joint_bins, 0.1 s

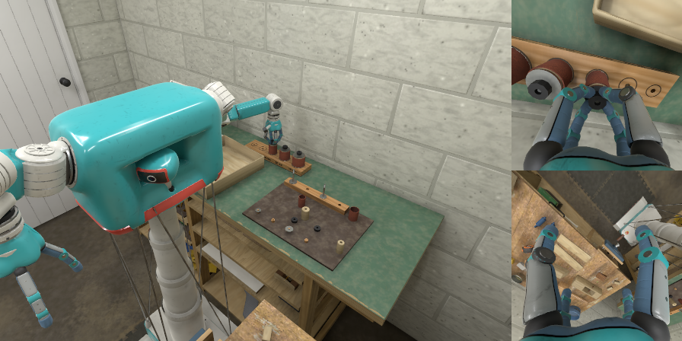R joints 85 105 -59 127 115 -101 -43, 298 -380 454, 1 -9 -100, 2 100 -9, 126, tips 0 -73 123, 72 0 123, 0 72 123, -72 0 123. L joints -44 32 65 86 53 -95 -9, -91 737 100, 0 0 -100, -55 -84 0, 17, tips 0 14 123, 12 0 122, 0 -17 123, -19 0 122. Torso joints 626. Base. Camera 775 -360 901, -55 61 -58, 75 66 -1

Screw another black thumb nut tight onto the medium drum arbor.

128 128 128 128 128 128 128 255 128 128 128 128 128 128 128 128 128 128 128 128 123 131 122 128 135 134 90 5 128 128 128 128 128 128 128 128 128 128 128 128 128 128 128 128
